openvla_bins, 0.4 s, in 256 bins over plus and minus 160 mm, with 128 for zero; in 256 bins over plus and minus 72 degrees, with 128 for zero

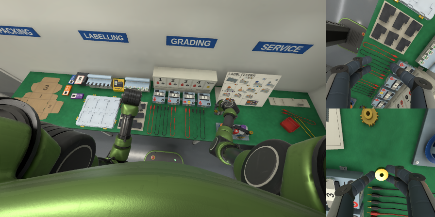R 457 20 1032, 2 38 93, 9 92 -38, 19, tips 0 -19 145, 12 19 147, -12 17 146. L -161 -19 781, 0 42 91, -28 -87 41, 38, tips 0 28 145, 12 -27 147, -12 -27 147. Base. Camera 1010, 0 -42 -91

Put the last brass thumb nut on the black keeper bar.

145 131 85 132 113 68 8 128 130 127 128 126 127 128 126 128 128 128 128 128 128 128 78 128 128 128 128 128 128 128 128 128 128 128 128
